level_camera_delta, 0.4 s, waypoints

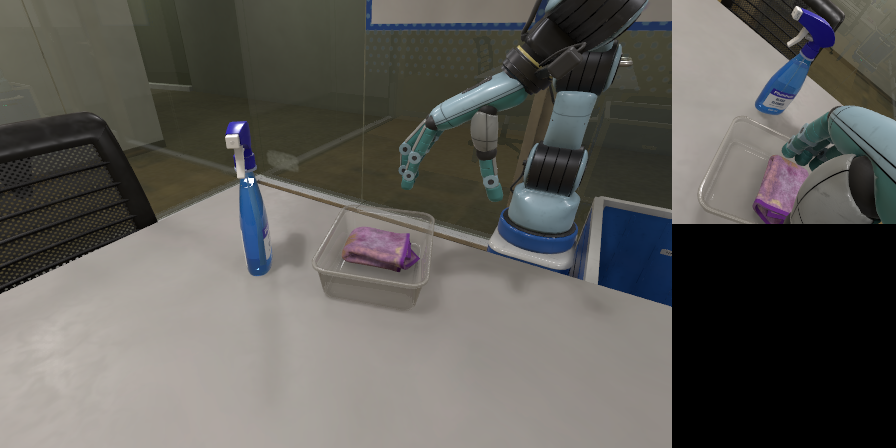R 169 222 495, -1 100 -4, -90 1 43, 109, tips 18 -8 148, 25 119 149, 5 121 149, -15 120 145, -33 120 124. Camera 443, -1 50 86, 100 2 0

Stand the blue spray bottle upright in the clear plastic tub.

R418515581491487505498t500501500i500498500m500497500r500498500l500500500
